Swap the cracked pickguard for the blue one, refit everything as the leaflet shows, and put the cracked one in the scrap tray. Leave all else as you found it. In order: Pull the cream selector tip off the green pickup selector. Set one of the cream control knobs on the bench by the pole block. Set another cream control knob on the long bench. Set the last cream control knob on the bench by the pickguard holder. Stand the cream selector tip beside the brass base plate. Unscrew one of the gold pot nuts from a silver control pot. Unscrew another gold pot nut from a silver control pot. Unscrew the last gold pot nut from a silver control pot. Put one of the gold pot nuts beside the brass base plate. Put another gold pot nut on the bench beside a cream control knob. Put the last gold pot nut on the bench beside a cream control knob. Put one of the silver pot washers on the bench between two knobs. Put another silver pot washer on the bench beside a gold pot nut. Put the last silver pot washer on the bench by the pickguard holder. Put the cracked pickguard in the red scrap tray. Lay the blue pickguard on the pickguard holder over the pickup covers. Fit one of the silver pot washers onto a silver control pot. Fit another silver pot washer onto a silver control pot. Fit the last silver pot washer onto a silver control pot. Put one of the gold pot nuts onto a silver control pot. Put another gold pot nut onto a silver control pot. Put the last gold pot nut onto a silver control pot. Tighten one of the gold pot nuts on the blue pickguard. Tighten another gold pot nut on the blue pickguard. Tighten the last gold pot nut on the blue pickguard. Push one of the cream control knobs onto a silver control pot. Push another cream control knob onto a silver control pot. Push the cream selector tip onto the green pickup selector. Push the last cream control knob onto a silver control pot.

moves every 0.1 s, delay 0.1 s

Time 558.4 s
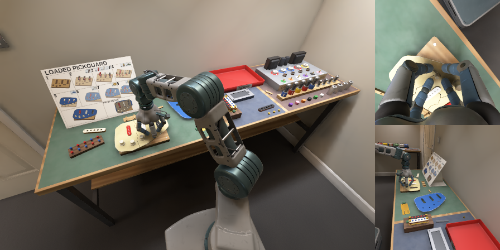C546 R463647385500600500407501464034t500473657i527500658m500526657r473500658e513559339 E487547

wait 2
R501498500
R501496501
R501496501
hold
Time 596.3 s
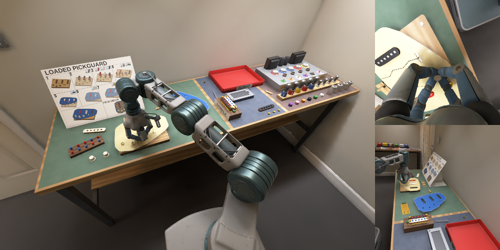C546 R451646376499600500419499442010t500486656i516500656m500515656r484500656e507590351 E487547

Ri511500499
Ri511500498r489500498
Ri513500500r485500501
Ri517500501r482500502
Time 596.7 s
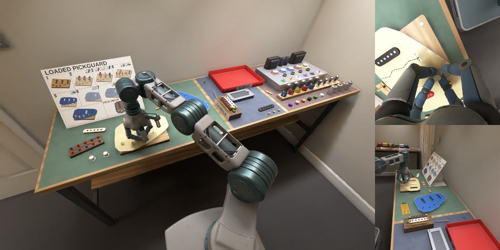C546 R451646376500600500419500442010t500486656i528500654m500515656r472500654e507590351 E487547

Ri518500502r479500503
hold
hold
hold
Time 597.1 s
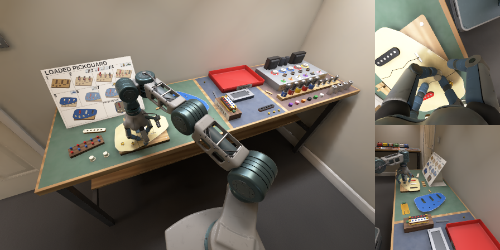C546 R451646376500600500419500442010t500486656i545500656m500515656r452500657e507590351 E487547

hold
Ri502500502r488500500
Rr489500500
hold
hold
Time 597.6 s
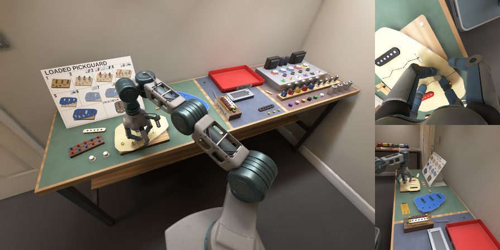C546 R451646376500600500419500442010t500486656i547500657m500515656r443500658e507590351 E487547

hold
hold
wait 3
R500502501495500496500
R500501501490500493500
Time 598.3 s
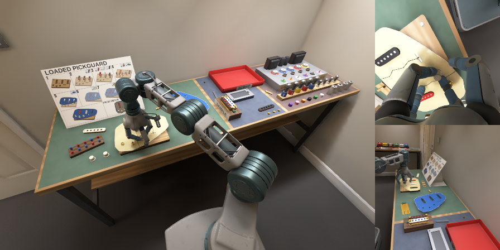C546 R451646377502600497419500442010t500486656i548500657m500515656r441500657e505588352 E487547

R499502500491500493500
R500504499493500495500r499500501
R501506499493500495500
R501508498493500495500r500500502
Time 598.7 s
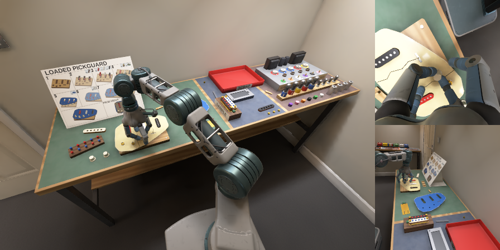C546 R451645377508599487418499442010t500485657i548500657m500515656r440500657e500579354 E487547

R502510498492499494500r500500503
R502512497491499494500r501500504
R502513496493500494500r503500504
R503514495
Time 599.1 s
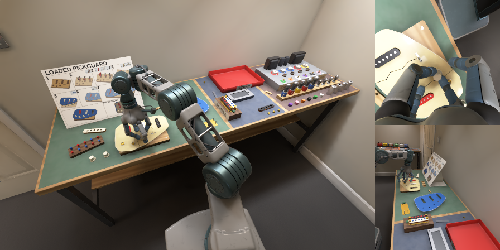C546 R450644377511598483418499442010t500485657i548500657m500515656r440500658e497575354 E487547

hold
hold
R503512496r500500499
R503508495t500524485m500462471
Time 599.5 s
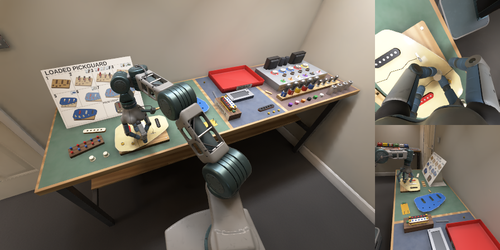C546 R450643377512598483418500442010t500485657i548500657m500515656r439500659e497575353 E487547

R503506496496499497500
R503502497499499499500r502500500
R502498498500500501500r503500501
R501493499501500502500r501500501
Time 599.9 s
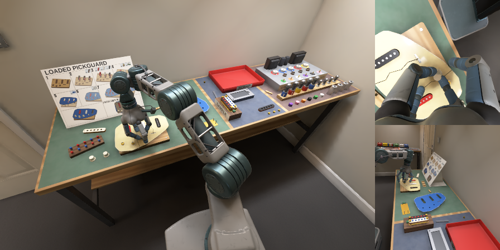C546 R451643376511598483418500442011t500485657i548500657m500515656r440500658e498574353 E487547

R500484499502500501500
R504477501
R517475504501501501500
R534477508503502502500
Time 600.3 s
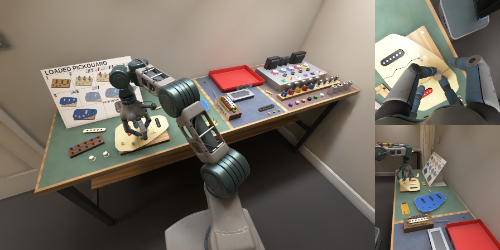C546 R454634377510598486418500442011t500485657i548500657m500515657r439500658e502568350 E487547

R550486512504503503500
R556496513504503503500
R558503514504503503500e557512498
R558508513504503503500e557519492
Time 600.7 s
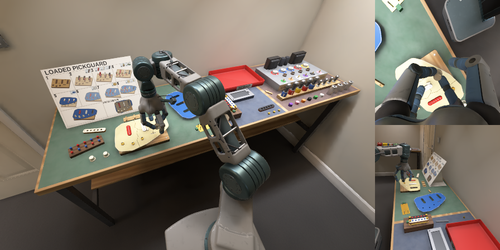C546 R474631381505600492416500446011t500485657i548500657m500515656r439500658e517568350 E487547

R551519511504503503500e548529491
R540532509504503503500
R524540505503503502500
R510540501503502502500
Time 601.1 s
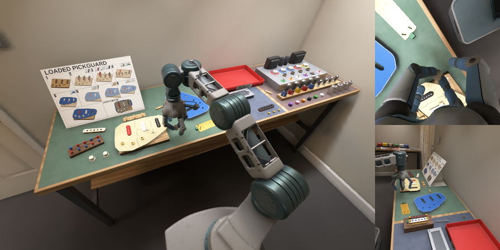C546 R494643386500600498413500450011t500485657i548500657m500515656r439500658e539586347 E487547

R501532499e504535491
R500520500
R500509500
hold
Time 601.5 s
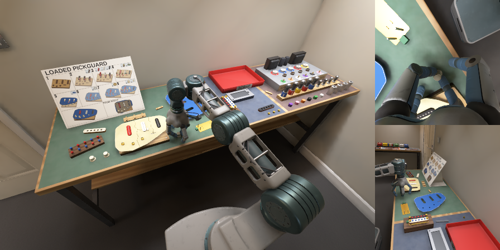C546 R494653386500600500413500450011t500485657i548500657m500515656r439500658e541597345 E487547

hold
hold
Rt500507495m500481489
Rt500496499m500503500
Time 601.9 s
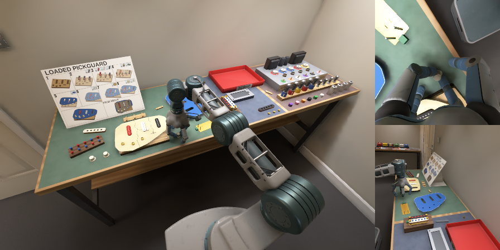C546 R494653386499600500413500450012t500484657i548500657m500515656r439500658e541597345 E487547

Rt500496499
Rt500496499
Rt500496499m500503500
Rt500496499m500503500
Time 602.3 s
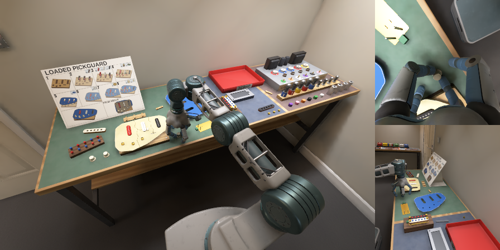C546 R494653386499600500413500450020t500479656i548500657m500518657r439500658e541597345 E487547

Rt500493501m500503500
Rt500492502m500503500
Rm500503500
Rm500503500
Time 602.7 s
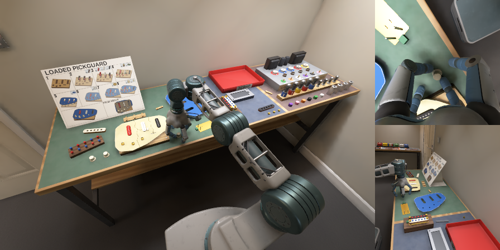C546 R494653386499600500413500450032t500471657i548500657m500522657r439500658e541597345 E487547

Rm500504500
Rm500504500
R500499500t500503500i494500500m500503501r504500499
R500494500i488500500r511500499
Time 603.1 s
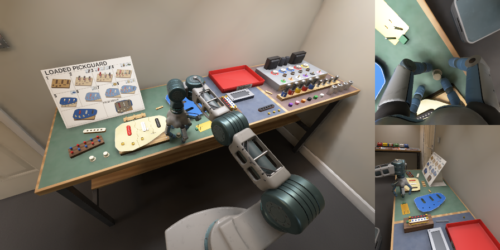C546 R494653386499600500413500450036t500470657i547500658m500526657r440500658e541597345 E487547

R500487500t500503500i488500500r511500499
R500479500i488500500r512500500
R501476501499500499500i488500500r512500500
R500484500i495500500r512500500
